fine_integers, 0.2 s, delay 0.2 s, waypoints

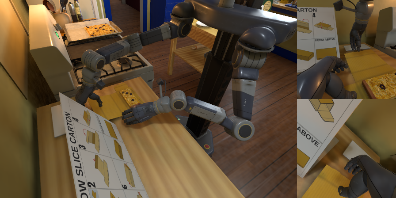R 688 -84 954, -26 0 -97, 97 -3 -26, 48, tips 15 15 124, 21 78 125, 4 78 125, -13 78 121, -27 81 109. L 540 16 926, 19 -61 -77, -97 0 -24, 70, tips 15 -4 124, 21 -89 126, 4 -90 125, -12 -90 122, -27 -90 109. Base. Camera 756 466 1499, -41 -59 -69, -83 55 2
68750,-8361,95398,-21115,-20543,2742,4829,1498,1491,12430,2060,7808,12523,391,7833,12509,-1252,7803,12140,-2748,8063,10920,53977,1607,92638,18337,-19953,8817,7007,1549,-446,12448,2096,-8949,12557,410,-8956,12532,-1234,-8993,12160,-2728,-8995,10894,0,0,0

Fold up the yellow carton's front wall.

68750,-8361,93398,-21125,-20667,2504,4063,1548,1595,12392,2067,7773,12516,492,7732,12529,-1254,7762,12137,-2752,8053,10879,54131,1500,91922,18340,-20138,8893,6890,617,-470,12389,2092,-8966,12555,413,-8951,12534,-1240,-9026,12162,-2747,-9117,10873,-20,-10,-1
